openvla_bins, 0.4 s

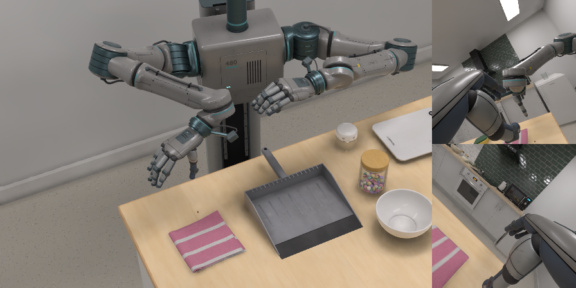R -105 91 1857, -20 86 46, -76 16 -63, 93, tips 15 -10 122, 21 103 119, 4 105 123, -13 105 119, -28 102 98. L 126 -96 1891, -69 66 30, 56 22 80, 63, tips 15 -9 122, 21 -87 123, 4 -87 123, -12 -88 120, -27 -88 105. Camera 1466, -5 -73 -68

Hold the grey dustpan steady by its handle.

128 132 129 130 131 131 255 128 128 128 128 128 128 128 128 128 128 128 128 128 128 128 126 154 158 126 179 96 174 128 128 128 128 128 128 128 128 128 128 128 128 128 128 128
